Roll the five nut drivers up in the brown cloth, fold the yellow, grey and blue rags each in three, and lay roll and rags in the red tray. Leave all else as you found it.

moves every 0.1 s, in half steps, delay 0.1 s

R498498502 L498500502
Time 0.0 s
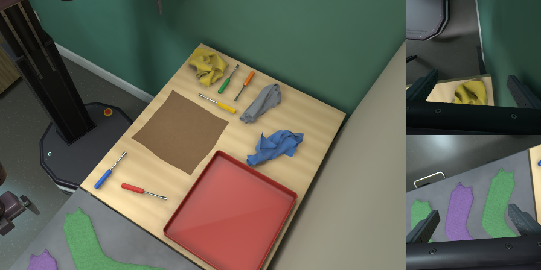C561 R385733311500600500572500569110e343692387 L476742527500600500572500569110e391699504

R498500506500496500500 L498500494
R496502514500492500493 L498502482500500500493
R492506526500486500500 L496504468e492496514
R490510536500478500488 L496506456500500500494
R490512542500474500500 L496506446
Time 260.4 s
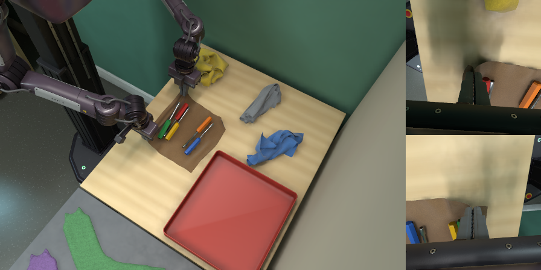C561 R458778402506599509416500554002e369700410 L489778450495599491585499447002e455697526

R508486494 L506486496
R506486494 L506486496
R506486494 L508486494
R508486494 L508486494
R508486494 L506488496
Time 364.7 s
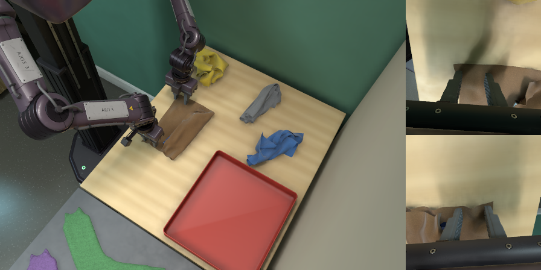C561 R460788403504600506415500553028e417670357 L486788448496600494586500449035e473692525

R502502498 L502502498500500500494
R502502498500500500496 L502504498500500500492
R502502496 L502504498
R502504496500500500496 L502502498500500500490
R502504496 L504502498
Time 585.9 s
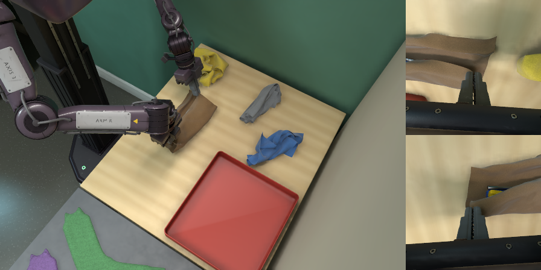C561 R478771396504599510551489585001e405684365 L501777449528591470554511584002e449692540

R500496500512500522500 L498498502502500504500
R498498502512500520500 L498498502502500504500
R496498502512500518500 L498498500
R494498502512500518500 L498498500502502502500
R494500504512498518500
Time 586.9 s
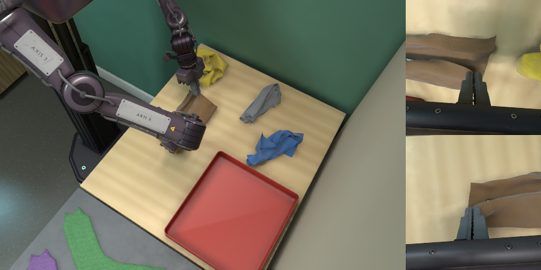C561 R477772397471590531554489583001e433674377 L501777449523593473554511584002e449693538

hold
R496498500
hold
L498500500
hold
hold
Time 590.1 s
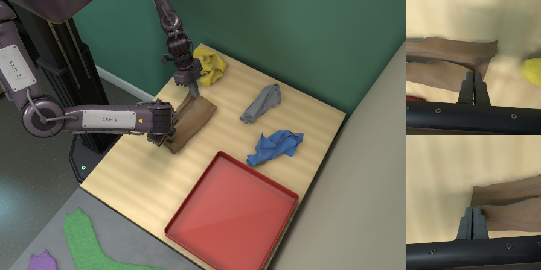C561 R472777400498599513551490585001e408682365 L501780449528591469554511583002e450692540

R498510502488500480500 L498504500498500496500
R498510500488500482500 L498504500498500496500
R498508500488500482500 L498506500498500496500
R498508502488500482500 L498506498
R498508502490500482500 L498504498498500498500
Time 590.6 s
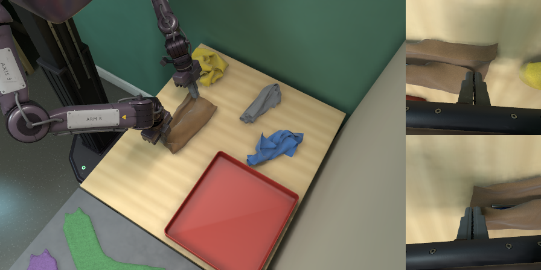C561 R472780400515599502549491586000e399683362 L501781449532589468555511583002e449692540

R500506500490500484500 L498504500
R500504500494500490500
hold
hold
hold
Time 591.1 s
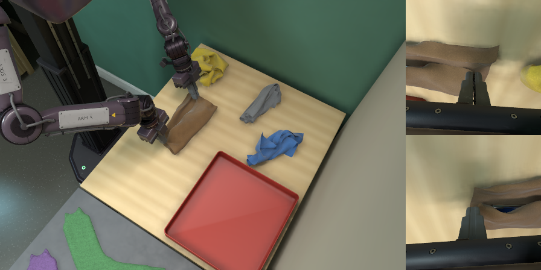C561 R472781400526596496548491587000e395683360 L500782448532589467555511583002e449692540

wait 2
R498494500500500500510
R498490500500500502500
R498490500500502502500
R498492500502502504516
R496492500502502504500
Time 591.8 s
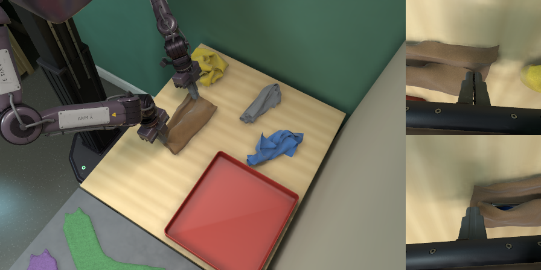C561 R472780400525597495549491587000e395683360 L500782448532589467555511583002e449692540

R498492500502502504515
R498494502500502506500
R500494502500504506506
R502494504500504504500
R502496506498502504500
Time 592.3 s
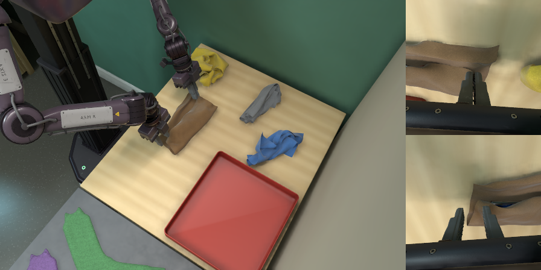C561 R472778400520598496551493585030e396683361 L500782448532589467555511583002e449692540

R502496506498502504500
hold
R500498502
R498500500500500500503
hold
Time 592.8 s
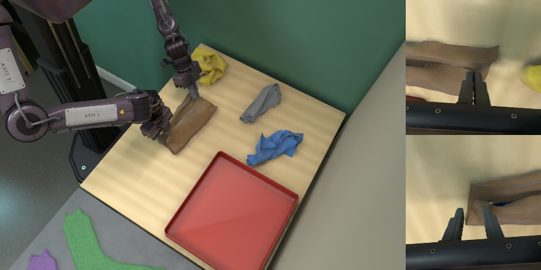C561 R473778401518598495553495585030e398684363 L501782448532589467555511583002e449692540

hold
hold
hold
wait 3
R500500500
hold
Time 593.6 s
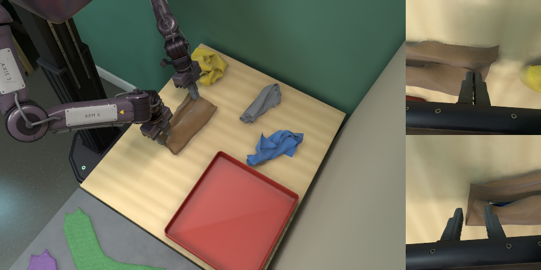C561 R473778401518598495553495585033e398684363 L500782448532589467555511583002e449692540

R500498502
hold
hold
R498504500500500502500
R498510500
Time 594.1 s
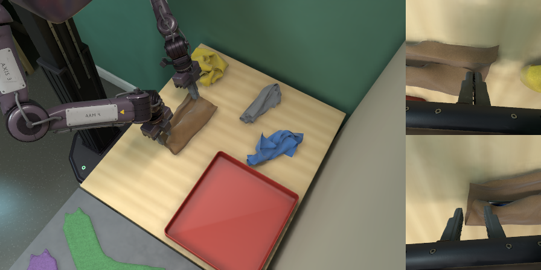C561 R473778401518598495553495585033e398684363 L500782448532589467555511583002e449692540

R500514500500500502500
R498518502500500504500
R498520502500500506500
R496522502500500506500
R498520502502500506500
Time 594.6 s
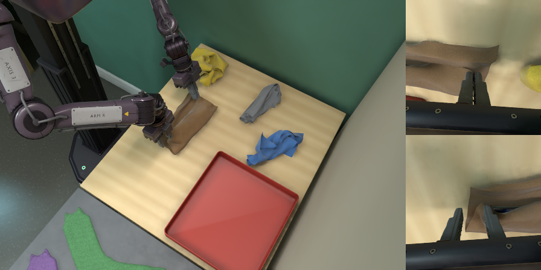C561 R473783401513599495553497585033e401686366 L500782448532589467555511583002e449692540

R498516502502500506500
R500512502500500504500
R500508502500500504496
R498504502500500504500
R500502502500500504490
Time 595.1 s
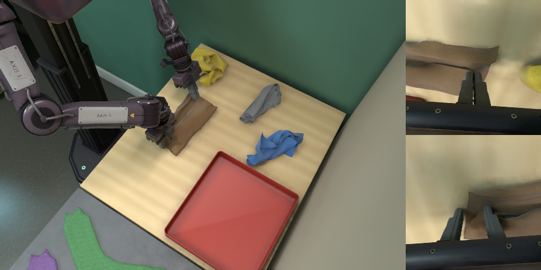C561 R473787402509600496553499585033e404687369 L500782448532589467555511583002e449692540

hold
R500500502500500500484
R500498504
R500498506500500500494
R500500506
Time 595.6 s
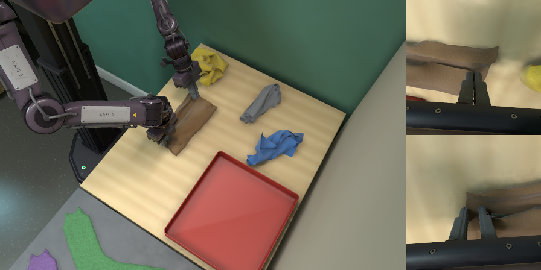C561 R474787402507600496553500585011e406687370 L501782448532589467555511583002e449692540

R500500504500500500496
hold
R500498502
R500498502500500500495
hold
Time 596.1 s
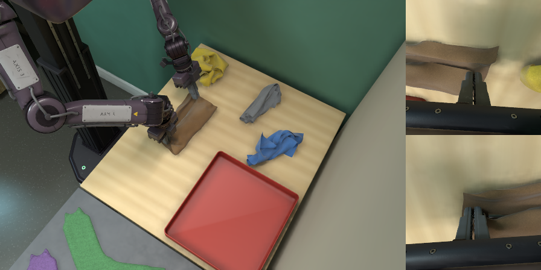C561 R474787403507600496553500585002e406688371 L500782448532589467555511583002e449692540

hold
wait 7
R496494500 L498494500
R496490498502500500500 L498488500502502502500
R496484496504500502500 L498484500504502504500
R496480496506502502500e502492490 L500484498504502506500
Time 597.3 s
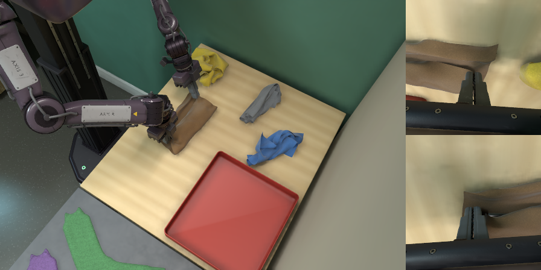C561 R474786403507600497553499585002e406687371 L501781449531589468555511583002e449692540

R496476496506502502500 L502484498506502506500
R494474496508500502500 L502482498506502506500
R494474496508500502500 L502480498506502508500
R496476498508500502500 L502480498506502508500
R500476498506500502500 L504480496506502508500
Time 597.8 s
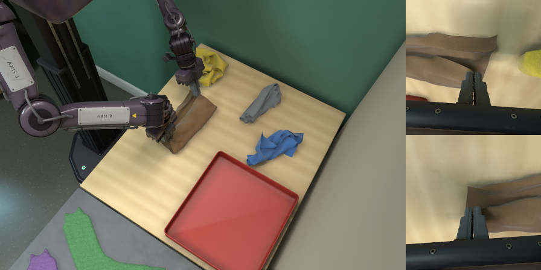C561 R473779402505600503554494584002e405686368 L502776448525593472556510582002e450692539

R502474496 L508478494506502508500
R508472492502500500500 L512476492506500508500
R512472488502500498500 L514476490506500510500
R516474486502500498500 L518476486506500510500
R520476484 L522476484506500510500
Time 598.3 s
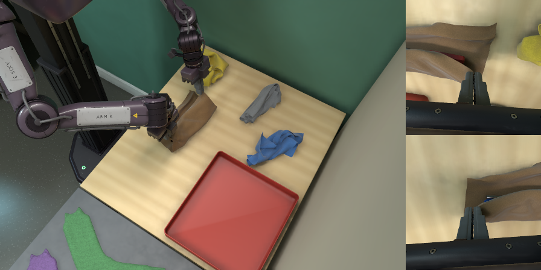C561 R476772400505600506554492584002e405685366 L505770446517596477556510582002e449696532

R522480484502500500500 L522482486508500510500
R522484484 L522488486508500508500
R520490484502500498500 L522492484506500508500
R520496486 L522496484504500508500
R518500486 L520498484504500506500
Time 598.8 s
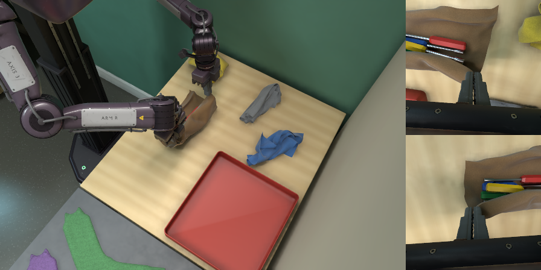C561 R482768395506600508554490584002e409683365 L512767441508598482555510583002e450700517

R520500486 L522500484504500504500
R522502484 L524502484504500504500
R522504484 L526506484504500506500
R522506486 L524508484504500506500
R520506486 L522508486502500504500
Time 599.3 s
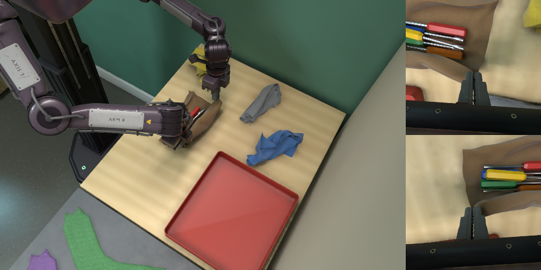C561 R488769391506599508554490584002e413681366 L519768437502599486554510583002e456700505

R514506488 L516506490502500502500
R508506492 L510504494
L504502498
L500500500500500500500
hold
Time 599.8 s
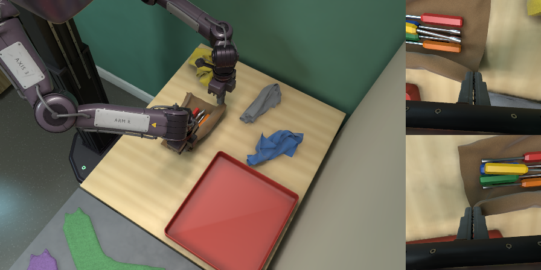C561 R492771389506599508553490584002e417680368 L522770435501599488554510584002e461699501

hold
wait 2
R502502500 L502502498
R506506498 L504506496502500502500
R510508494498500502500 L508512494
R512512492496500502500 L512514492502500504500
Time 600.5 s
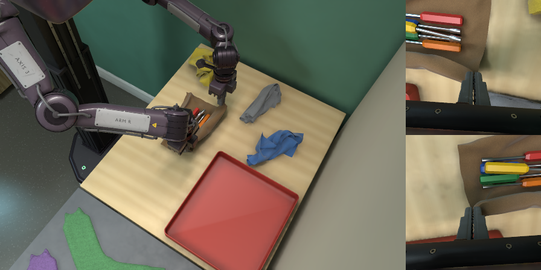C561 R492772389506599508553490584002e418680368 L523771434500599488554510584002e463699500

R514516492496500502500 L514516494504500504500
R514516492496500502500 L512518492504500504500
R514514492 L510520492504500504500
R512516492498500502500 L510518492504500502500
R512516494 L508518492504500500500
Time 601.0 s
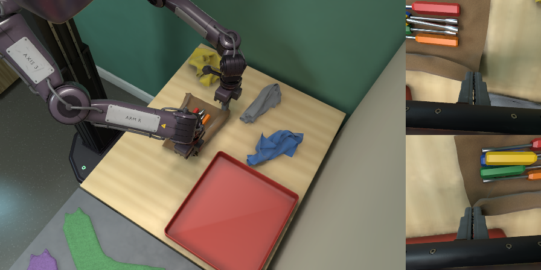C561 R497777386503600505554494584002e425679373 L527776432496600491553510584002e470696495

R510516494 L510518494
R508518494 L508520496502500498500
R508516494 L506518496
R508514496498500498500 L504516496502500498500
R506512496 L504514496502500498500
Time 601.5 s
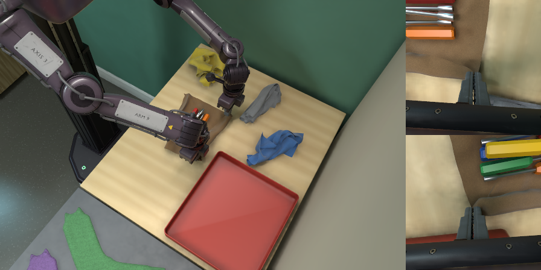C561 R500782384502600505554494584002e431677379 L530782430496600494554507584002e475694492

R504510498 L502512498502500498500
R502508500 L502508500
R498506500 L500506500
R498502500 L498504500
R498500500 L498502500
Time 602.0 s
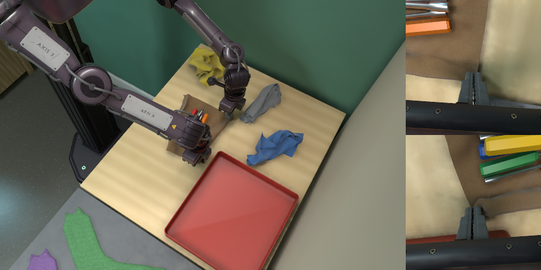C561 R502786384503600504553495584002e436675384 L531786429497600496553505584002e477692490

L498502500
hold
L496498500
hold
hold
hold
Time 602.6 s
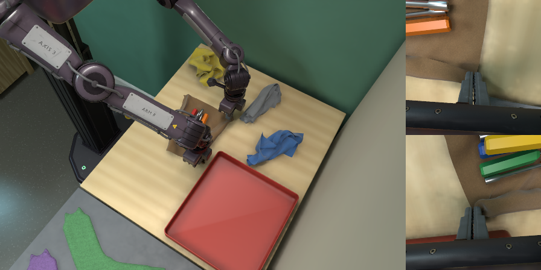C561 R503786384503600504553495584002e437675386 L531787429497600496553505584002e478692489

hold
hold
L496496502
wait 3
R494498502500500500510 L498498500500500500510
R494496500500500500506 L498498500500500500506
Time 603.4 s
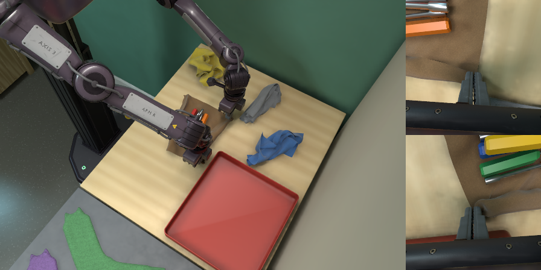C561 R503786384503600504553495584002e437675386 L531786429497600496553505584002e477692489

R494496500500500500513 L498498500500500500513
R492496500 L498500502
R492494500500500500519 L498498502500500498520
R490494500
R490488502502500502500 L498492502500500500516
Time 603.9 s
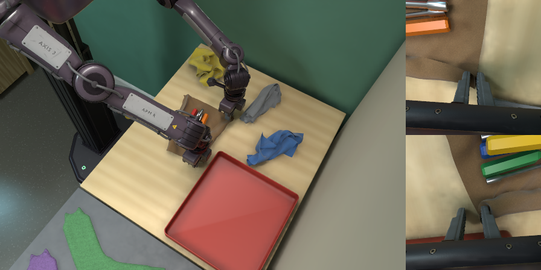C561 R502786383502600504553495584024e437675386 L531786429497600496553505584017e478692489

R490476500504500504500 L498480502
R492466500504500506503 L498470504
R490462502504500506500 L498466506
R490462504 L494468506
R484470502 L490470508500500498500
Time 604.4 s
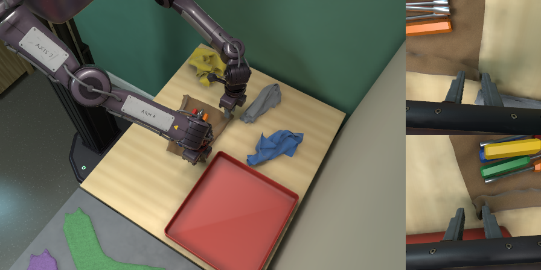C561 R501779383498600508554495584027e436674382 L531780430497600495553505584026e476693492

R476478506500500498500 L482476512498500496503
R466480512498500496500 L472478520
R458480516496500494504 L460478528498500496505
R452482520496500494500 L454480534498500496500
R450486522496500496500 L450484536498500496500e460512542
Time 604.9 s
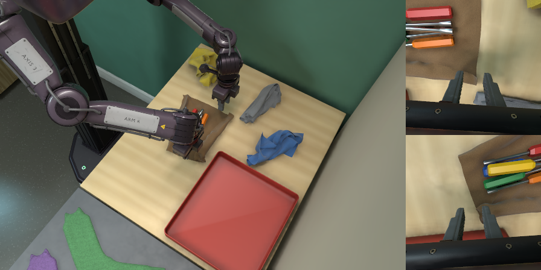C561 R493774386502600505553495584027e423678371 L524774435501600494554505584031e467698499

R452490522496500496500 L450488534496500496500
R456494522496500494505 L452494532
R460498522496500494500e462506484 L456498530498500498500
R464500522496500496500 L458500528498500496500
R468502522496500496500 L458502528498500496500
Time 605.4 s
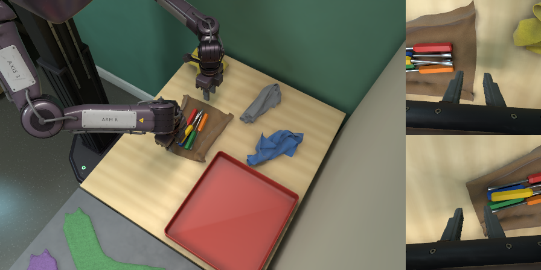C561 R481772392507600501553495584032e409682365 L511772444504600491554505584031e454700511

R468506522496500494500 L458504528500500496500
R470506522496500494500 L460506526500500494500
R470508522496500496500 L458510526498500496503
R474510522496500496500 L460510524498500496500
R478510518496500496500 L466510520
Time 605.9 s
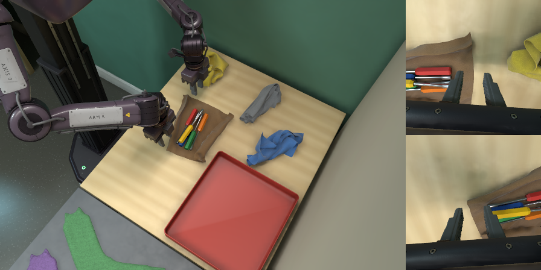C561 R473774398511599497553496585032e401684364 L500774451508599490554504584031e448698525

R482508516498500496500 L476508516498500498500
R490506510 L484506512
R494502504
hold
hold
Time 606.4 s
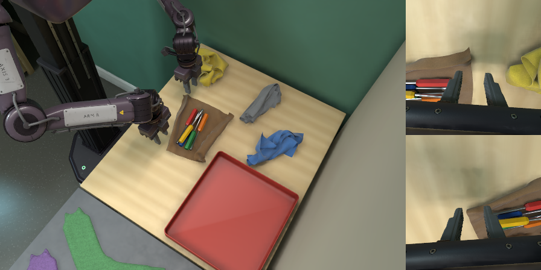C561 R470775400513599496553496585032e397685364 L496776454509599489554504584034e447696532

L498500500
hold
hold
R502502498498496498500 L494500500500498498500
R504504494496494498500 L490504498498494496500
R508506490494492498500 L486508496498490496500
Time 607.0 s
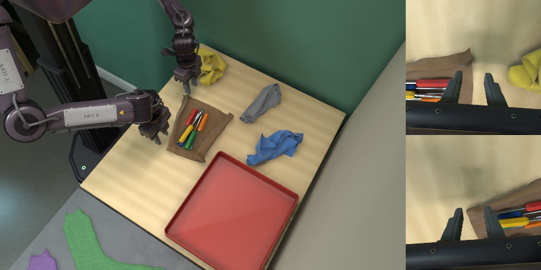C561 R471776400514599496552497586032e397685364 L495776454510599489553503585034e447696532

R512508490492488496500 L482508494496488496500
R512510490490486496500 L480510494494486494500
R510512490490486496500 L480512494494486494500
R510512492492486496500 L482512496496486494500
R506512494492486496500 L486512496496484494500
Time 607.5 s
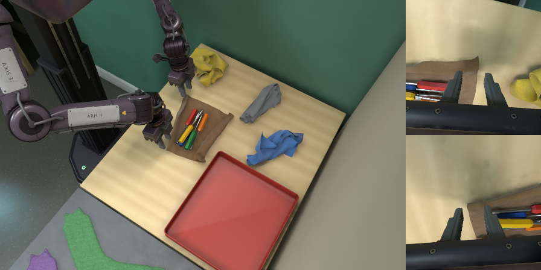C561 R474779397518598490541502591032e400684363 L491779452516598487542505591034e449694537

R504512496492486496500 L490512498496484492500
R502514496492488496500 L494512500496488494500
R500516498494492496500 L496514500496494496500
R498516500 L498516500498498498500
R498516502 L498518502
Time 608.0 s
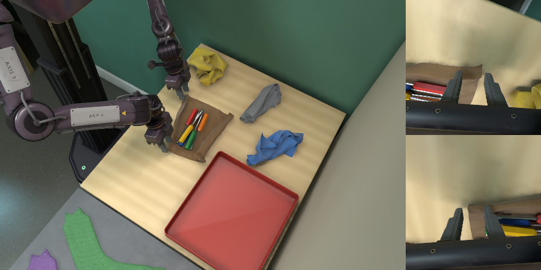C561 R475783396522596485532507594032e402683362 L489783451522596486533506594034e451693538

R498518502 L498516500
R498514500 L498512500
R498508500e510498502 L498510500
R498504502
hold
